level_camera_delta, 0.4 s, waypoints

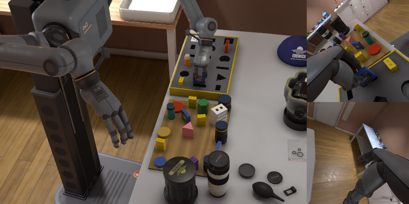R -175 917 884, -1 100 0, 64 1 -77, 96, tips 17 -13 122, 29 106 123, 6 107 125, -18 107 121. L 106 1400 1645, -1 100 0, 25 0 97, 9, tips 17 -34 123, 25 -60 124, 6 -59 125, -13 -42 56. Base. Camera 1517, -5 69 72, 100 7 0

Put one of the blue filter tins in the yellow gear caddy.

R500500500500500500500 L501506500497505499491t501486495i499507498m500508497r500500500 B500500500
